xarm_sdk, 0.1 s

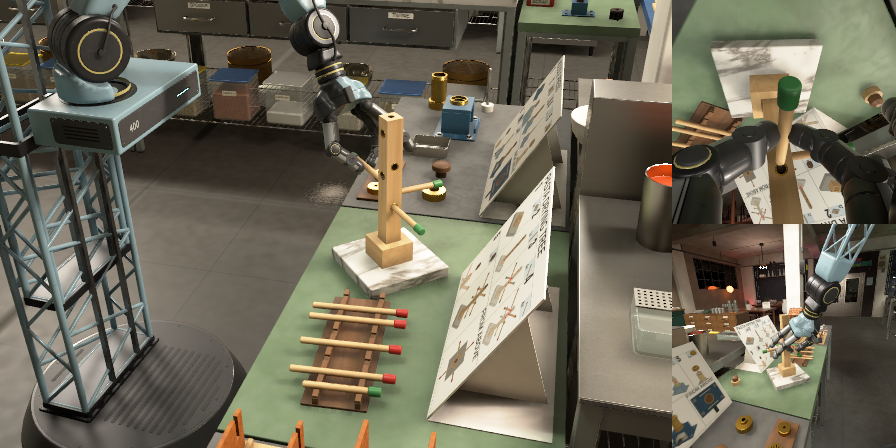R 624 74 201, 44 -23 -87, 70 70 17, 5, tips 0 -15 175, 30 94 176, 0 13 177, -30 94 177. Camera 1030 -1271 872, -29 81 -50, 95 32 -2
arm.set_servo_cartesian([624.2, 74.0, 200.8, 169.0, 27.8, 129.9])
arm.set_gripper_position(29)
arm.move_thumb(0.0, -15.3, 174.8)
arm.move_index(30.3, 93.9, 176.3)
arm.move_middle(0.0, 13.2, 177.3)
arm.move_ring(-30.3, 93.9, 176.8)

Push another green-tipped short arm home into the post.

arm.set_servo_cartesian([623.9, 73.6, 200.6, 168.9, 28.1, 129.9])
arm.set_gripper_position(0)
arm.move_thumb(0.0, -6.3, 171.8)
arm.move_index(30.3, 91.9, 177.3)
arm.move_middle(0.0, -1.8, 171.3)
arm.move_ring(-30.3, 91.9, 176.8)
